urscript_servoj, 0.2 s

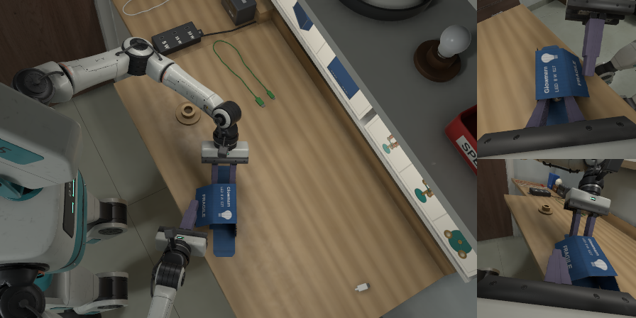R joints 58 48 -87 118 -122 22 -6, 419 31 39, 28 82 -50, 96 -24 15, 0. L joints 62 36 -68 84 -85 71 -54, 505 71 18, -4 -57 -82, -100 6 0, 34. Torso joints 272. Base. Camera 374 -364 1373, 13 37 -92, 99 -9 10
servoj([1.0181, 0.8293, -1.5252, 2.0649, -2.1278, 0.3895, -0.1042]) # right
rq_move(255) # right
servoj([1.0895, 0.6328, -1.1797, 1.4745, -1.4788, 1.2430, -0.9471]) # left
rq_move(187) # left
set_torso([0.272])
set_base([0.000, 0.000, 0.0000])

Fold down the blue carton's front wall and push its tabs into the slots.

servoj([1.0631, 0.8115, -1.5638, 2.0054, -2.0699, 0.3507, -0.1626]) # right
servoj([1.0720, 0.6206, -1.2004, 1.4605, -1.5047, 1.2307, -0.9478]) # left
set_torso([0.270])
set_base([0.000, 0.000, 0.0003])
